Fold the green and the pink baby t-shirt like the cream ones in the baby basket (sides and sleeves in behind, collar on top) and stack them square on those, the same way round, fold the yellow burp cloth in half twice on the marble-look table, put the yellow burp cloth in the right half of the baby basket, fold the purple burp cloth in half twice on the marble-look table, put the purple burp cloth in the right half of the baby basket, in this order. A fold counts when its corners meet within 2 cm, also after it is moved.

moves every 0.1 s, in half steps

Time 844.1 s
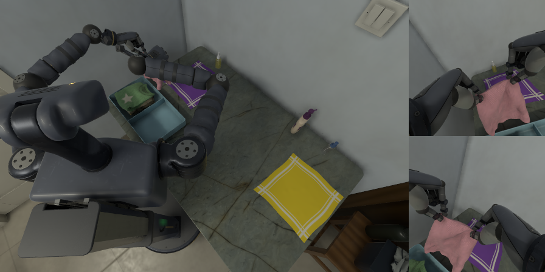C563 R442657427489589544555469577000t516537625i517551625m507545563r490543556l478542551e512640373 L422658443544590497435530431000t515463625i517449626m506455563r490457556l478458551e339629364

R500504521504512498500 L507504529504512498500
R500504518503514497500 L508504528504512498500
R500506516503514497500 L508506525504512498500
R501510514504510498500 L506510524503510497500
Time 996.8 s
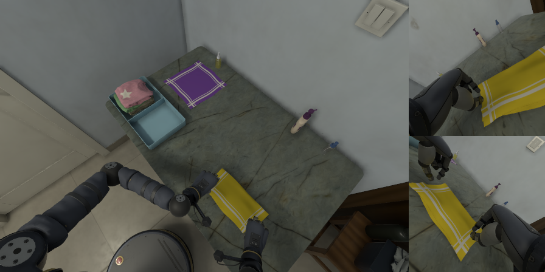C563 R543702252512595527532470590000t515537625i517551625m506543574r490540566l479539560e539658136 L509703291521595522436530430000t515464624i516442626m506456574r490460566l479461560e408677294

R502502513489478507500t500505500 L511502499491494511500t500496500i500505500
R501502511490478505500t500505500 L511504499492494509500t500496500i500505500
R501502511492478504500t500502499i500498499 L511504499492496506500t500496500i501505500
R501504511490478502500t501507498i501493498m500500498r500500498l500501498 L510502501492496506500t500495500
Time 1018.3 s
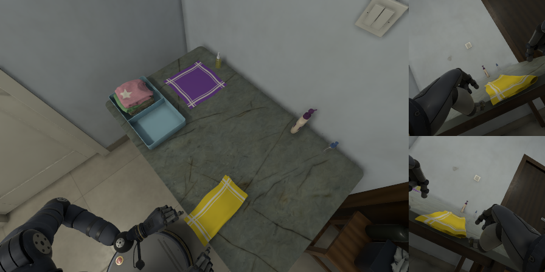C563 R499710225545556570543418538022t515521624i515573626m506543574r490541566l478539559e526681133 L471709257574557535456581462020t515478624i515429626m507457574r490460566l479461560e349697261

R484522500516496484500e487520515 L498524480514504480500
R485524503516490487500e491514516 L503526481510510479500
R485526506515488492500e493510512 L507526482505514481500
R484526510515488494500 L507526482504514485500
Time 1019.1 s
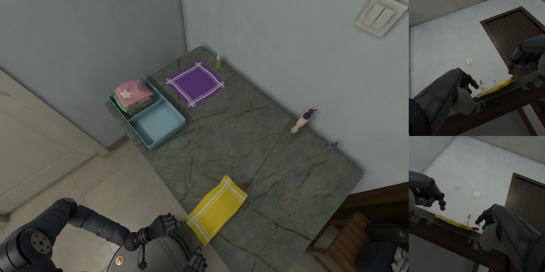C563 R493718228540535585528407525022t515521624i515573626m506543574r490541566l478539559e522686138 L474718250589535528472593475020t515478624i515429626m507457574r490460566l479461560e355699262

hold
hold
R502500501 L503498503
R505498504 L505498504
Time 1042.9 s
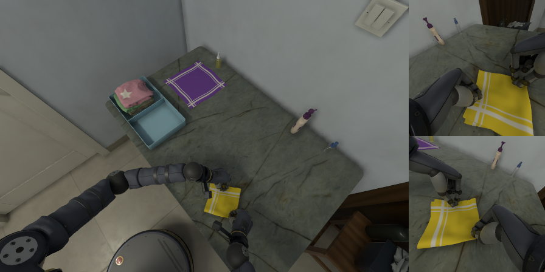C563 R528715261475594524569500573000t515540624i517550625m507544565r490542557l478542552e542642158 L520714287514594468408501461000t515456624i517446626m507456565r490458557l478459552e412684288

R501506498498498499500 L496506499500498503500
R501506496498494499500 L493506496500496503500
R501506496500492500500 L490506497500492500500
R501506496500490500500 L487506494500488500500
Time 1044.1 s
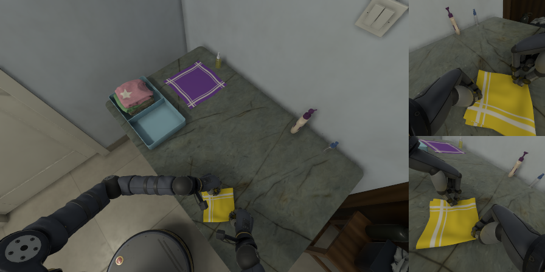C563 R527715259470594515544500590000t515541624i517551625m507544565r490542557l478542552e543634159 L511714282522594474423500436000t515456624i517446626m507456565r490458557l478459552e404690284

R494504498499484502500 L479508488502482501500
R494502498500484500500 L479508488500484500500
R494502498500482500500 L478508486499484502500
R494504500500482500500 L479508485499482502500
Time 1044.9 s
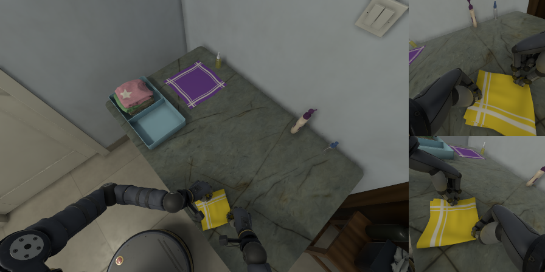C563 R524715258466594506519500598000t515541624i517551625m507544565r490542557l478542552e542634160 L503714277528594481442500418000t515456624i517446626m507456565r490458557l478459552e400696278

R491502498500484500500 L479508482499484502500
R490502499500484500500 L479508482499482502500
R490502499500482500500 L479510482499482502500
R490502499500482500500 L477510483500484503500
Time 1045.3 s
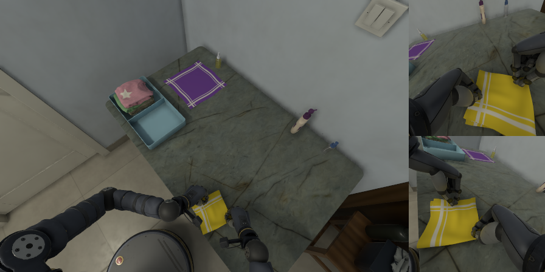C563 R522715258466594502506500600000t515541624i517551625m507544565r490542557l478542552e542639160 L499714273530594484453500412000t515456624i517446626m507456565r490458557l478459552e398699274

R487500500500484500500 L477510483500484503500
R487500500500484500500 L477510481499482502500
R487502500500484500500 L477510481499482502500
R489500501500484500500 L479510482499484502500
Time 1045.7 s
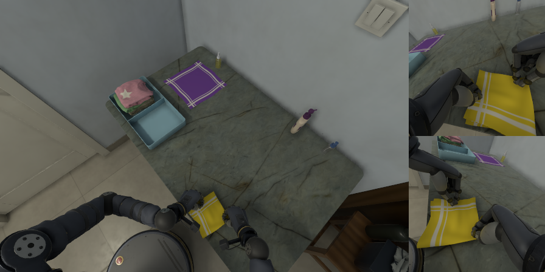C563 R519715257466594498494500600000t515541624i517551625m507544565r490542557l478542552e542642160 L494714270533594488465500406000t515456624i517446626m507456565r490458557l478459552e397702269

R487500500500484500500 L480510480499484504500
R487502500500484500500 L480510480499484504500
R490500499500486500500 L481512482499484502500
R490500499500488500500 L482512485499486502500
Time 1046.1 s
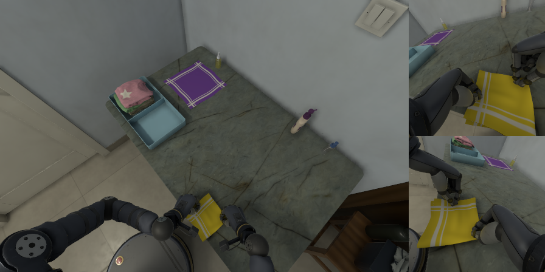C563 R517714257467594494482500598000t515540624i517551625m507544565r490542557l478542552e541644161 L491714266534594492476500403000t515456624i517446626m507456565r490458557l478459552e398704265

R492500501500490500500 L485510487499490502500
R494500500500492500500 L489510491500494503500
hold
hold
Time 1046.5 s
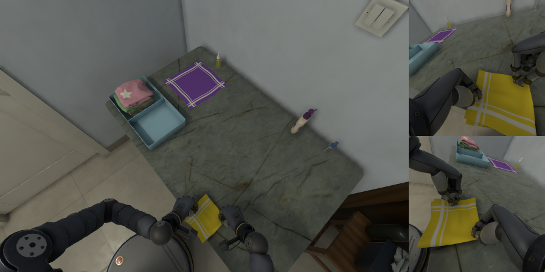C563 R516714257467594492478500597000t515540624i517551625m507544565r490542557l478542552e541645162 L489714265534594493480500402000t515456624i517446626m507456565r490458557l478459552e398705263

hold
R498500499 L495510496
R497502497 L494510495
R495502496 L492510494
R495502496 L492510494
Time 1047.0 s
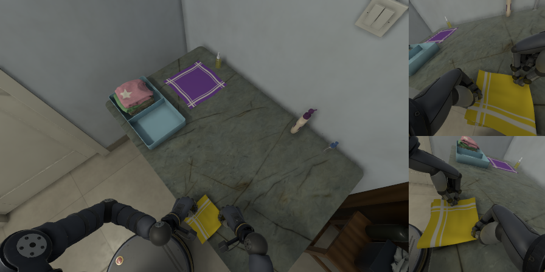C563 R515715256467594492478500598000t515540624i517551625m507544565r490542557l478542552e541645162 L488714264534594493480500402000t515456624i517446626m507456565r490458557l478459552e397706262

R495500496 L492510494
R495500496 L493510496
L494510498
hold
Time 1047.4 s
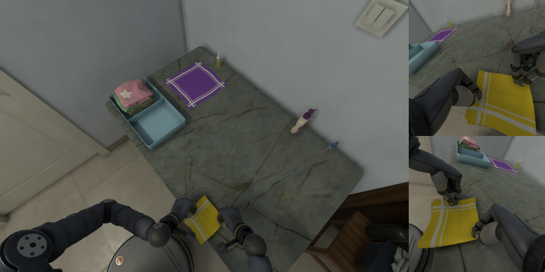C563 R514714256467594492478500597000t515540624i517551625m507544565r490542557l478542552e541645161 L487714264534594493480500402000t516456624i517446626m507456565r490458557l478459552e396706262

hold
R500494500 L497502500
R501486498 L497494500
R503480497500502500500 L496486502
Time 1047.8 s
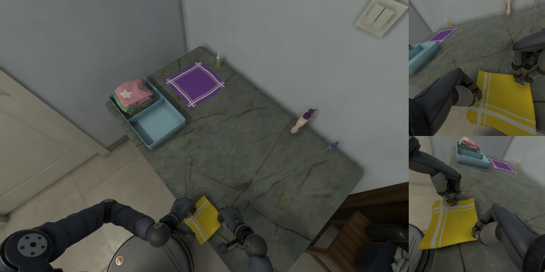C563 R515713255467594492478500598000t515540624i517550625m507544565r490542557l478542552e541644161 L487713264533594493480500402000t515457624i517446626m507456565r490458557l478459552e397706262

R502478494501506498500 L495480503502502501500
R503478490505512497500 L493480505504506501500l501500500
R502482488505516497500 L492484506507510501500
R502490491504512498500 L496490505
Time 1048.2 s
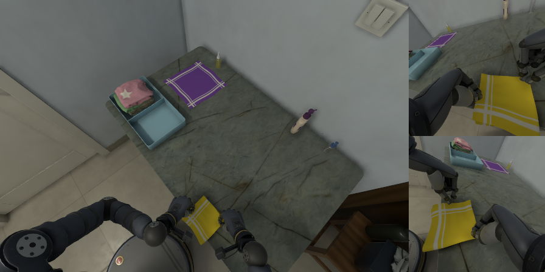C563 R515708254469595498487498599000t515540624i517550625m507544565r490542557l478542552e543640156 L485710265532595495475503403000t515457624i517446626m507456565r490458557l478459552e397705264

R500496497i501492498 L499496502503502500500
L500500500
Rt501505499i501495499
Rt501503499i501498499m500500502r500499501l500499501 Lt500496499i500505499m500500501r500500501l500500501
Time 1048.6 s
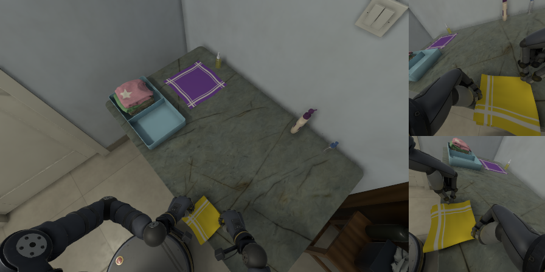C563 R515708253469595499488497599000t514540625i517551625m507544565r490542557l478542552e543639155 L485709265532595496475504403000t515457624i517446626m507456565r490458557l479459552e396705265

Rt501504498i501497499m500500503r500499503l500499503 Lm500500502
R500498497501502498500m500500503r500499502l501499502 L499498502502502501500t501497498i501504498r500501502l501500502
R501494490503512497500t500497500i499503501m500500503r500500502l501499502e503474490 L495494503504506501500t501503499i500497499m500501503r500501503l500500502
R500488482507520495500t500486501i498516501m500499505r499500503l500499504 L490488505507510501500t500515500i499486500m500501505r500501504l500500503
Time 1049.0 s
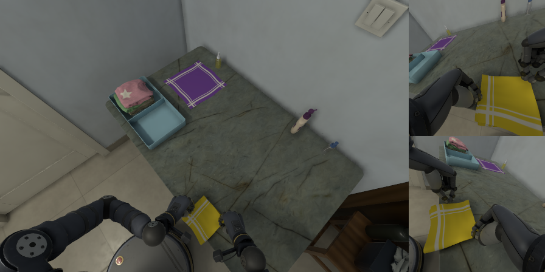C563 R516707252470595502494496600000t515538624i517553626m507544569r490541560l479540555e543637154 L485708266531595497472506404000t515459624i517445625m507456568r490459560l478459554e396704266

R495484475508522494500t500480501i498524501m500500506r499500504l500499504 L488488505509512502500t500522500i498481500m499501507r500500504l501502505
R493486474507522495500t500483500i499519499l500499504 L486490504510512503500i499484500r500499503l501502504
R492490475507522495500r500500502l500500502 L486490504512512502500m500500502r500500502
R489492475507522495500r500500502 L488492505510512501500m500499501r500500502l500500502e484490526
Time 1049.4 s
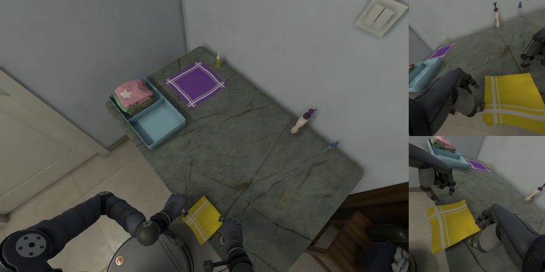C563 R514705247476596512510490599024t515520624i515574626m507544574r490541564l478539559e544629147 L482706267530596502463513408022t515479624i515427625m506457573r490459564l479461559e393702270

R489492475508524496500 L489494504509512502500r500501501l500500501
R491494477508524496500r500499501 L490494499509514502500m500500501r500501501
R491496479508522494500l501500500 L491496498510514501500r500501501
R489498483509522492500 L491500498511512499500
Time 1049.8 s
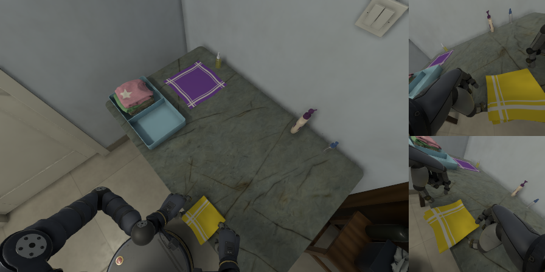C563 R512703242483596522527483595025t515519624i515574626m507544574r490540566l479539559e543639137 L480705267529595506454519414024t515480624i515426625m506457574r490460566l479461560e389700274

R487500484512520492500 L493500496512510495500t500499500
R487502484515516492500 L492500494514510493500
R489502485516516490500 L494500492513510490500
R488502487516516490500 L492502494513508490500i500501500
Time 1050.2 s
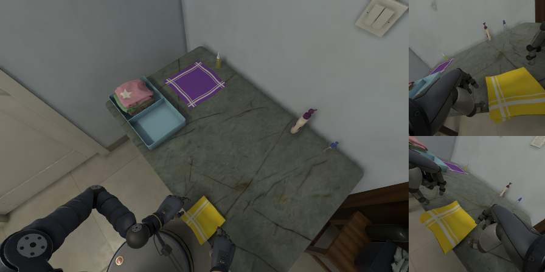C563 R510703239493594535538470588026t515519624i515574626m507544574r490540566l479539559e541649130 L478705266535593513449531420023t515479624i515426625m506457574r490460566l479461560e383699276

R486502486515516492500e488534487 L491502492513508490500
R486502486513516490500 L491502492513510490500
R486502486515516489500 L491502492513510490500
R483502486516516490500 L491502492513510490500
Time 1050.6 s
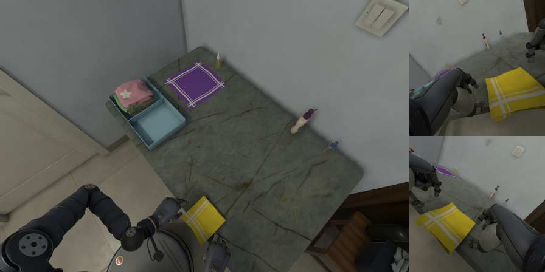C563 R507704236504589545545458579026t515519624i515574626m507544574r490540566l479539559e538657128 L477705265543588520446543427022t515479624i515427625m506457574r490460566l479461560e376698276

R483502486516518490500 L491502492513510490500
R485502487516518490500 L491500492513510490500
R485502487516516490500 L491500492513510490500
R485504487515516489500 L491502492513510490500
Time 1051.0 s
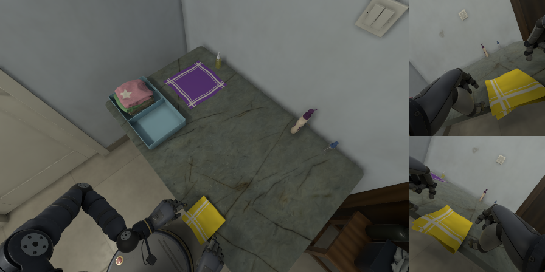C563 R504704234517582554551445566026t515519624i515574626m507544574r490540566l479539559e533667127 L475705263551582525444554437022t515479624i515427625m506457574r490460566l479461560e369696277

R483504486515516489500 L489502491515510489500e471484510
R483504486516514490500 L488502493513510488500
R482506487517508489500 L488506490513508485500
R479510488517504486500e483528499 L488508487513508482500
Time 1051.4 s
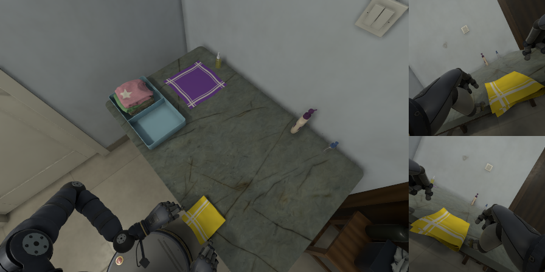C563 R501704231529573562551433554026t515519624i515574626m507544574r490540566l479539559e528676127 L473706261561573530447566447022t515479624i515427625m506457574r490460566l479461560e363693278

R479514488517502486500 L487512484513508482500
R478516489519502487500 L487516481513508482500
R475520489519502487500 L488520480514508480500
R476522491517502486500 L488520480512508479500
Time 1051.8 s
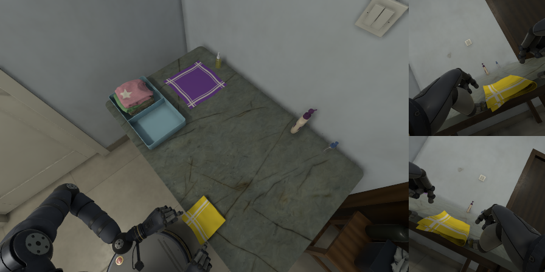C563 R496708229537560571545421543026t515519624i515574626m507544574r490540566l479539559e523682127 L470709257573560532454578458022t515479624i515427625m506457574r490460566l479461560e357692276

R478524495517502486500 L491522482511508481500
R480524499519502487500 L496524483513508482500
R483526501519498487500e484520516 L500526484511510481500
R485528503517492489500e491514516 L502528486510512482500
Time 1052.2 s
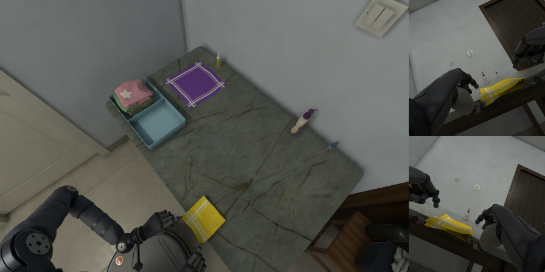C563 R492713229542545579536412531026t515519624i515574626m507544574r490540566l479539559e519688129 L470714253583546531464587468022t515479624i515427625m506457574r490460566l479461560e356693274

R488528505516490490500e493512515 L504528485509512484500
R489528507512490492500 L506526487506510487500
R492522506508492494500 L505520491503508490500
R493514505505494497500 L504514495504504493500
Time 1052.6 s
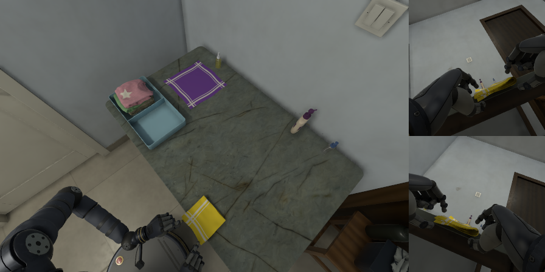C563 R489718230539535585529408525026t515519624i515574626m507544574r490540566l479539559e517690132 L471719250589536527470592474022t515479624i515427625m506457574r490460566l479461560e359695273

R497506503504498498500 L503506497501502496500
R500502500
L500500500
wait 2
R503500503 L502500504
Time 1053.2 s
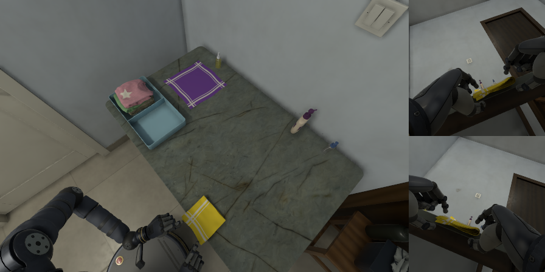C563 R489718230538534586528407524026t515519624i515574626m507544574r490540566l479539559e516691133 L471719250590535527471592474022t515479624i515427625m506457574r490460566l479461560e360695273

R505500504 L503500505
R508500506 L508500506
R511498509 L511498509
R512498510499500502500 L512498513501500498500
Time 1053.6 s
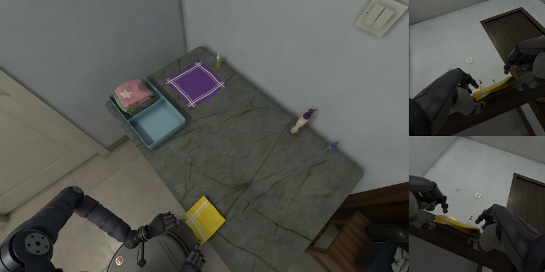C563 R491718232539534586528407524026t515519624i515574626m507544574r490540566l479539559e517691133 L473719252590535527471592474022t515479624i515427625m506457574r490460566l479461560e360695274

R514500512 L512498513
R514498512 L514498512
R514498512 L514498512
R514498512 L515498513
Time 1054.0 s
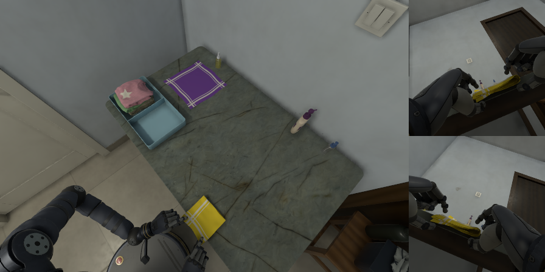C563 R494718234538535586529408525026t515519624i515574626m507544574r490540566l479539559e518690134 L476719255590535527472593475022t515479624i515427625m506457574r490460566l479461560e362695275

R514498512 L515498513
R512498510 L511498512
R511498509 L509496511
R508498506 L508498506
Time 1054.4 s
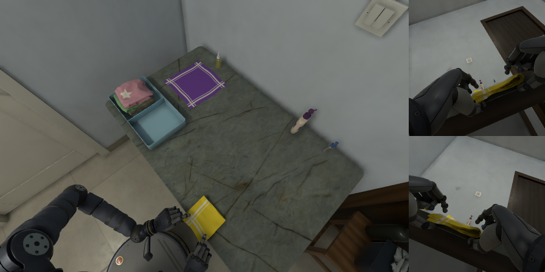C563 R497717237538535586529407525026t515519624i515574626m507544574r490540566l479539559e519689135 L479718257590535527472593475022t515479624i515427625m506457574r490460566l479461560e364695275

R505500504 L505498504
R503500503
hold
L500500500
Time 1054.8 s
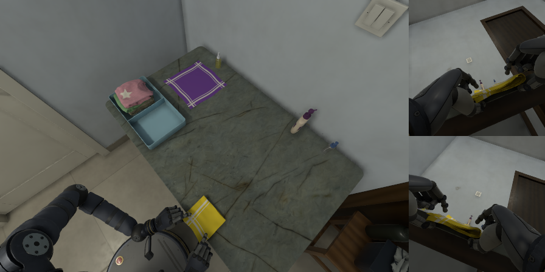C563 R497717237538535586529408525026t515519624i515574626m507544574r490540566l479539559e519689135 L479718258590535527472593475022t515479624i515427625m506457574r490460566l479461560e364695276

hold
Rt501505500i500495500 Lt500496500i499505500
R498500499
Rt500505500i499495500 L500498497t500496500i500505500
R498498499t500504500i500495500 Lt500497500i500506500
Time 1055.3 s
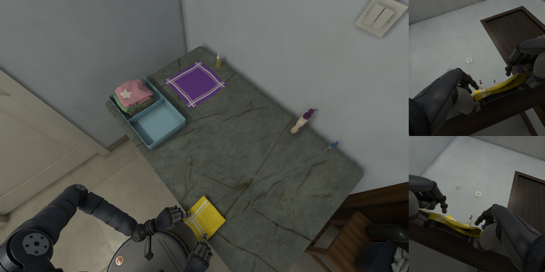C563 R497717237538535586529407525018t515524624i515569626m507544574r490540566l479539559e519689135 L479718258590535527472593475016t515475624i515432625m506457574r490460566l479461560e364695276

R498498499t500504500i500494500 Lt500497500
R498500499t500504500i500494500 L498498499t500497500i500505500
R496500499t500504500i500494500 Lt500497500i501506500
Rt500504500i501494500 L498500499503500500500t500496500i501506500
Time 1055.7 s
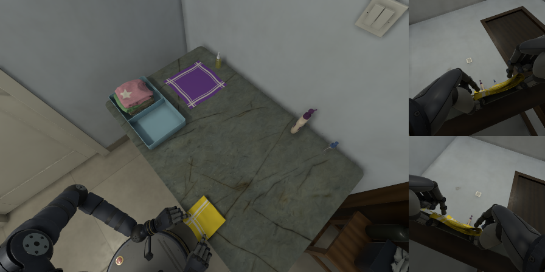C563 R497717237538535586529407525010t515529624i515562626m507544574r490540566l479539559e519689135 L479717257590535527472593475009t515472624i516439626m506457574r490460566l479461560e364695276

R498498499t500504500i501494500 L498500499t500496500i501506500
R498498499501500498500t500504500i501494500 L498498499500502500500t500496500i501506500
Rt500504500i501494500 Lt500496500i501506500
R498500499t500504500i501494500 L498498499t500496500i501506499
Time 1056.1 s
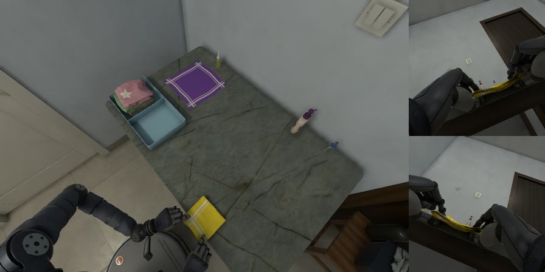C563 R496717237539534586528407524002t515533624i517555626m507544574r490540566l479539559e519689135 L479717257590534527472593476001t515467624i517445626m506457574r490460566l479461560e364695276

Rt500505500i501494499 Lt500496500i501506499
R498500499t499505500i500493498 Lt500496500i501506498
Rt499506500 Lt500495500
Rt500507499i500498499 Lt500494500i500502500
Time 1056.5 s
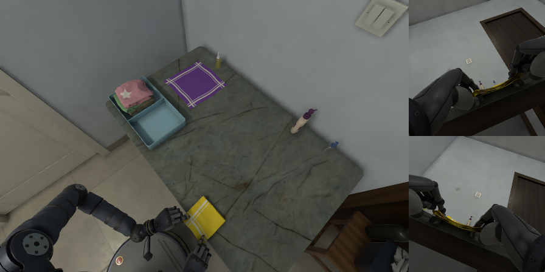C563 R496717237539534586528407524000t515536625i516553626m507544574r490540566l479539559e519689135 L479717257590534527472593476000t515465625i517446626m506457574r490460566l479461560e364695276

Rt500508499 Lt500493500
Rt501508498i501492498 Lt500492499
Rt501513495i502485495m500499498r500500498l500500498 Lt500491499i500503499
Rt502518493i504478492m500500497r500500497 Lt500491499
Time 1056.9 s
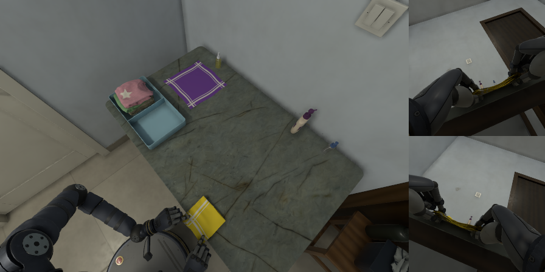C563 R496717237539534586528407524000t515538625i516554626m507544573r490540565l479539558e519689135 L479717257590534527472593476000t515461626i516443627m506457574r490460566l479461560e364695276

Rt502520492i504478491m500500497l501500497
Rm500500497r500500497 Lt501493497i501510497
Rm500500497r500500497l501501498 Lt501487496i502516495m500500497r500500498l500500498
Rm500500497l500500498 Lt501483494i503520493r500500497l501500497
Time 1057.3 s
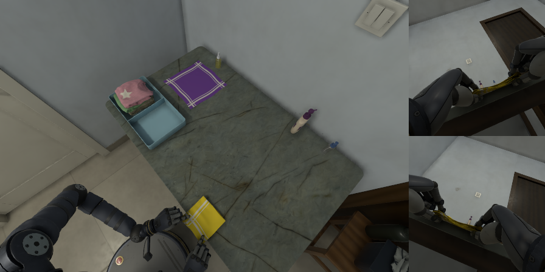C563 R496717237539534586528407524000t515538625i517553626m507544569r490540561l479540555e519689135 L479717257590534527472593476000t514461626i516443627m506457573r490460565l479461559e364695276

Rm500500497r500500497l500500498 Lt502481494i504520493m500500497
Rm500500497l500500498 Lt502480493i504522492m500500497r500500497l501499497
Rm500500497r500501497l500501498 Lt502479492i503523491m500500497r500500497
Rm500500497l500501498 Lt501477492i500525490m500500497l500500498
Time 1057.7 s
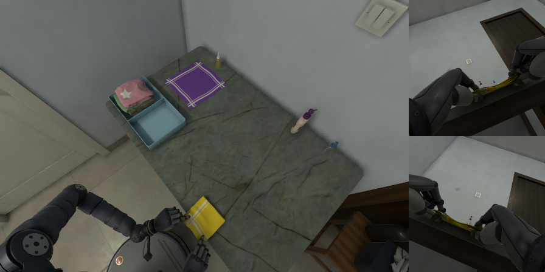C563 R496717237539534586528407524000t515538625i517553626m507544565r490540558l478540553e519689135 L479717257590534526472593476000t514460626i516444627m506457569r490460561l479460555e364695276

Rr500501498 Lm500500497r500500497l500500498
Rm500501498r500501499l500501499 L502502501m500500497l500500498
Rl500501499 Lm500500497r500499497l500499498
R500498500r500501499 L502500501m500500497l500499498
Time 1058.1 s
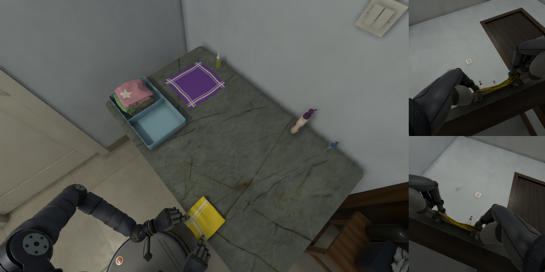C563 R496717237539534586528407524000t515538625i517553626m507545563r490541557l478541551e519689135 L479717257590534527472593476000t514460626i517444627m506457565r490459558l479460553e364695276

R500494500497500500500r500501499e506494502 L502496501499500502500
R503490500496500502500r500501499e509490502 L502490501497500503500m500499498r500499499l500499499
R503486500496500505500 L502484501496498505500l500499499
R502482501494500508500 L503478503495498506500m500499499r499499499
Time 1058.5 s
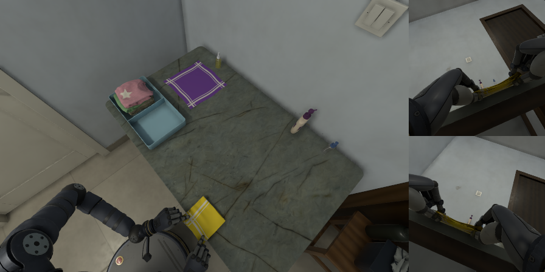C563 R496714237538538585530409527000t515538625i517553626m507545563r490542556l478542551e520688135 L479714257589538526469591473000t514460626i517444627m506456563r490458557l478458551e363694276

R502476501492500509500 L503474503494500508500r499499499e497490513
R505474504492502509500 L503474503492500509500t502479493i502522492
R508474506491502511500 L506474505491500511500t502484495i502517494r500499499
R509474508491500511500 L509474508489500509500t501486496i500515495
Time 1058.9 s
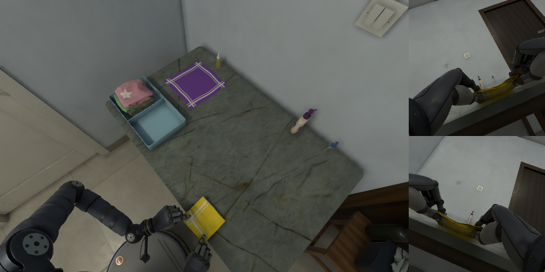C563 R497709238535546581538413533000t515538625i517553626m507545563r490542556l478542551e522685133 L480709258586546524463587467000t515461626i519445627m506455563r490457556l478458551e362692279

R511474509491500511500 L511474509489500509500r500499500
R511476509491500511500 L511474509491500511500m500500501
R512476510491500511500 L511476509491500511500
R512476510491500511500 L511476512491500511500
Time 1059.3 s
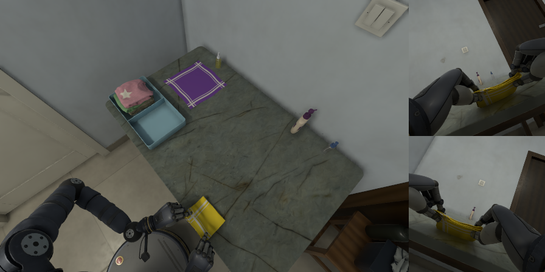C563 R500704240531555578545419539000t515538625i517553626m507545563r490542556l478542551e525682132 L482704260582554520456581461000t513461626i516445626m506455563r490457556l478458551e362691281

R512476510491500511500 L512478510491500511500
R511478509491500511500e516478506 L511478509491500511500
R511480509490500512500 L511478509490500512500
R511482509489500509500 L511480509491500511500
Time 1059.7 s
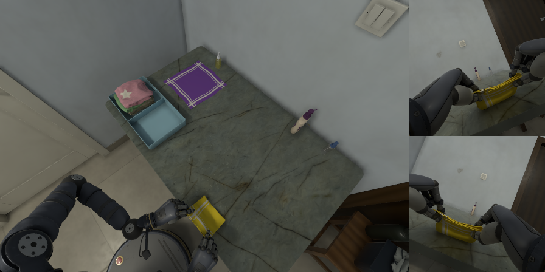C563 R502700242525563573551427545000t515538625i517553626m507545563r490542556l478542551e528677133 L485699262577563515449573455000t513461626i516446626m506455564r490457556l478458551e365688284

R511482509491500508500 L511484509492500509500
R509486508494500508500 L508486509494500508500
R506490505495500506500 L506490505495500506500
R503494503 L503494503
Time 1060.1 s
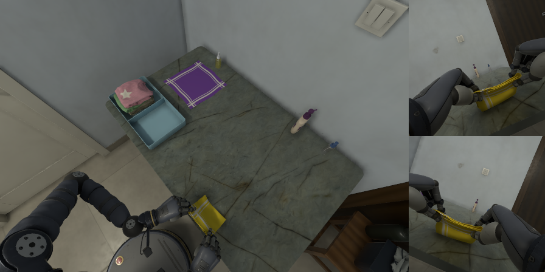C563 R504697243522568570555432548000t515538625i517553626m507545563r490542556l478542551e530675135 L486697263573567512445569452000t513462626i516446626m506455564r490457556l478458551e368687287

R502496501499500502500 L502498501499500502500
hold
hold
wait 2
R503496503499500502500 L503496503499500502500
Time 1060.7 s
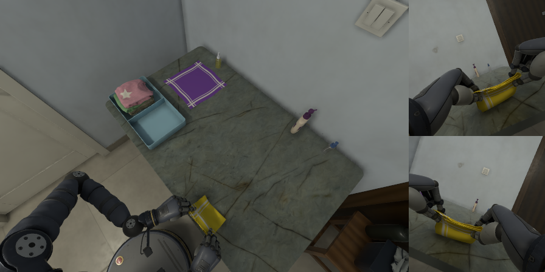C563 R504697243522568570555432549000t515538625i517553626m507545563r490542556l478542551e531674135 L486697263573568512445568452000t513462626i516446626m506455564r490457556l478458551e368686287

R506492505496500505500 L506490505497500503500
R511486509495500506500 L509484511495500506500
R514480512494500508500 L512480513492500509500
R517474514491500511500 L517474514491500511500
